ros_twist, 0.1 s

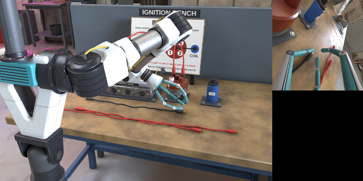R 554 -375 52, 2 -81 -59, -86 -31 40, 30, tips 0 -22 200, 18 10 199, -19 11 199. Base. Camera -615 -610 699, 84 34 -43, 36 -93 -4

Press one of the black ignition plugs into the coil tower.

twist: {linear: {x: 0.000, y: 0.026, z: -0.033}, angular: {x: 0.00, y: 0.00, z: 0.00}}
gripper: {position: 0.031}
thumb: {thumb_x: 0.000, thumb_y: 0.000, thumb_z: 0.000}
index: {index_x: 0.000, index_y: 0.000, index_z: 0.000}
middle: {middle_x: 0.000, middle_y: 0.000, middle_z: 0.000}
cmd_vel: {linear: {x: 0.000, y: 0.000}, angular: {z: 0.00}}
